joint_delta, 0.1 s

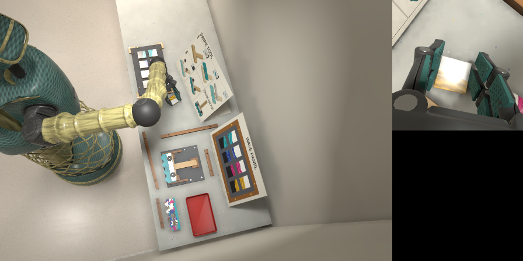R joints 116 14 50 108 -92 -87 -26, 706 -75 36, 24 -58 -78, -92 -38 0, 49. Torso joints 598. Base. Camera 552 -790 1601, 14 30 -94, 97 -24 7

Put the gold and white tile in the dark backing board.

R509502502505504499494491 B500500500
